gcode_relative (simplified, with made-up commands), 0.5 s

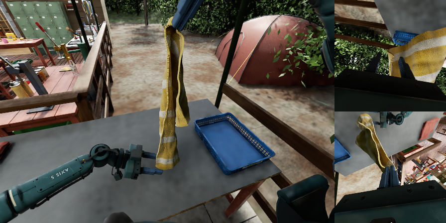R 430 -157 1418, 44 37 -82, -8 93 37, 3. L 391 -84 971, -22 -90 -36, 97 -24 0, 48. Base. Head -18 38. Camera 111 -27 1446, 75 -24 -62, -31 -95 0

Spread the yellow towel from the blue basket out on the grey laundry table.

T1 G91 G1 X0.0 Y0.0 Z0.0 A0.0 B0.0 C0.0 S0.0
T2 G91 G1 X-0.7 Y-9.2 Z-5.4
